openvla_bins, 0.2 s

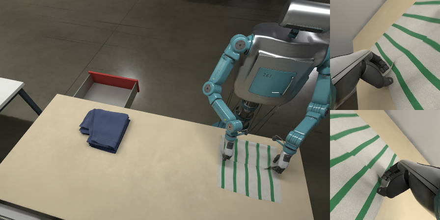R 386 276 1172, 3 47 88, -25 86 -45, 26, tips 15 26 124, 21 67 126, 4 67 125. L 669 334 1129, 3 47 88, 25 -86 45, 26, tips 15 -26 124, 21 -67 125, 4 -67 125. Base. Camera 1951, 1 -60 -80

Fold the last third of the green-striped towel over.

126 134 125 120 127 128 68 128 128 128 128 128 128 128 128 128 126 134 125 120 128 128 67 128 128 128 128 128 128 128 128 128 128 128 128
